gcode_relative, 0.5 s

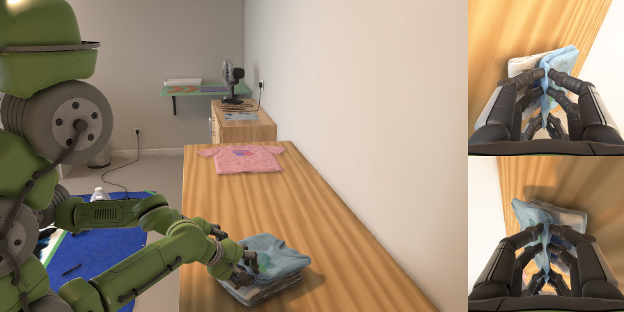R 465 -76 95, 72 18 -67, -66 -11 -74, 2, tips 19 -8 146, 18 10 144, -18 8 145, -18 -10 146. L 448 38 95, 74 4 -67, 67 11 74, 0, tips 17 9 145, 18 -8 144, -18 -9 146, -18 7 147. Base. Camera 54 -752 688, 45 83 -34, 88 -48 -1

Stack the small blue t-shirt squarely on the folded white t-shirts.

T1 G91 G1 X-13.6 Y-2.2 Z-26.7 A0.9 B-3.7 C-0.2 S0.0
T2 G91 G1 X-14.1 Y-1.4 Z-27.0 A0.6 B-3.6 C0.1 S0.0
